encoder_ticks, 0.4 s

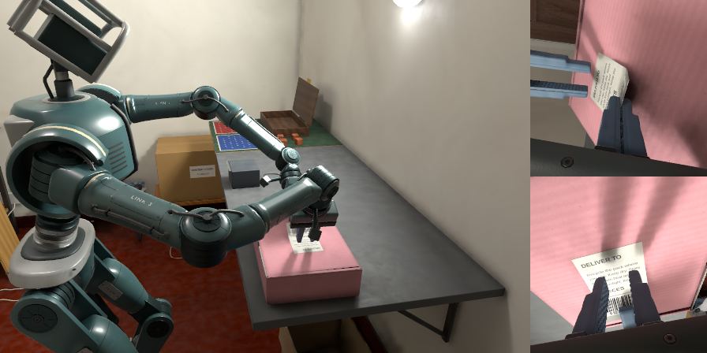R joints 72 32 -69 68 -88 82 -56, 573 -147 113, -1 42 -91, -100 4 3, 24. L joints 97 0 -147 51 -152 -49 162, 578 -69 104, -4 -81 -59, 3 59 -81, 0. Torso joints 389. Base. Camera 294 -991 666, 18 90 -40, 98 -20 0
2863,2413,1267,2821,1052,2977,1416,24,3151,2049,377,2626,319,1487,3894,0,389,0,0,2048

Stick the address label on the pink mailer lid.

2861,2412,1267,2820,1051,2975,1414,24,3151,2047,377,2625,319,1487,3896,4,389,0,0,2048
